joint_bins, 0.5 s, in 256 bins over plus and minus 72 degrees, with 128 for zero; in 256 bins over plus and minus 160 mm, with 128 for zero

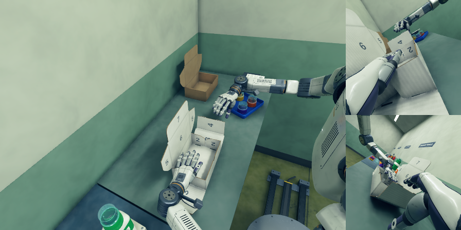R joints 16 52 -19 84 133 -73 -90, 486 -261 893, 12 66 -74, 13 73 67, 96, tips 15 -13 123, 21 105 124, 4 107 125, -13 107 121, -29 105 102. L joints 29 33 -44 78 113 -58 -76, 503 74 791, -6 -53 -84, -19 83 -52, 27, tips 51 -106 74, 26 -142 99, 4 -154 102, -18 -145 97, -41 -126 78. Torso joints 701. Base. Camera 283 508 1564, 43 -64 -64, -87 -49 -9

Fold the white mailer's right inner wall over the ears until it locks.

127 125 129 122 129 124 123 177 128 143 129 129 112 128 128 113 128 128 112 128 129 118 133 128 128 128 128 128 128 128 77 129 129 128 128 128 128 128 128 128 128 128 128 128 129 130 128 128 128 128
